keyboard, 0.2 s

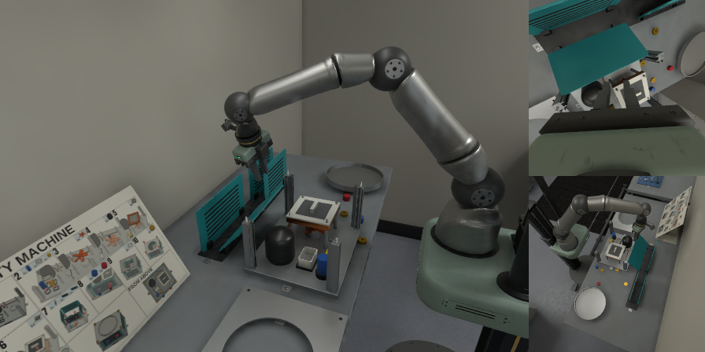R -29 425 876, 19 95 27, 61 -33 72, 24. Base. Camera 671, -2 44 90, 100 5 0

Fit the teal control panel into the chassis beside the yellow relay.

> d7 f9 s3 i2 q15 l4
